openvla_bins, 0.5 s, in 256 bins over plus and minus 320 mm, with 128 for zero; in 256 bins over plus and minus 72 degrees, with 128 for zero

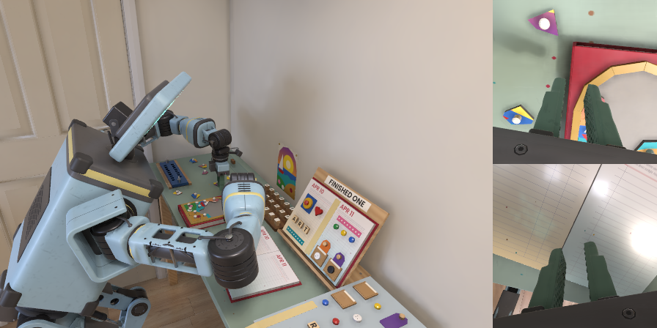R -12 247 1092, -1 90 43, 83 24 -50, 21. L -106 91 1446, -1 91 42, 30 41 -86, 21. Base. Camera 769, 1 -91 -42

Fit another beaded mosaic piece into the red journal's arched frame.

128 128 128 128 128 128 48 152 111 166 129 107 118 48 128 128 128
